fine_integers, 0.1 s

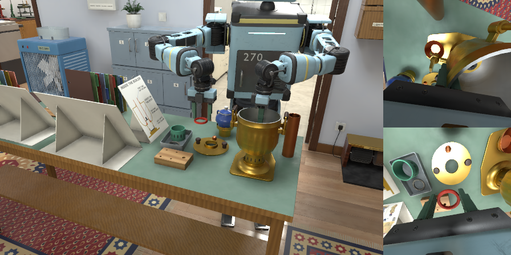R 460 -273 972, -1 1 -100, 22 98 1, 54. L 480 -33 972, 1 0 -100, 98 -20 1, 5. Base. Camera 1571 -184 1458, -89 -11 -44, -12 99 0
46039,-27268,97194,-3480,-31153,-182,5375,47955,-3268,97230,24279,19768,96,494,0,0,0

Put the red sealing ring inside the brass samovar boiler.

45959,-27267,97223,-3482,-31160,-183,4804,48031,-3309,97225,24273,19757,104,2594,-17,17,-3
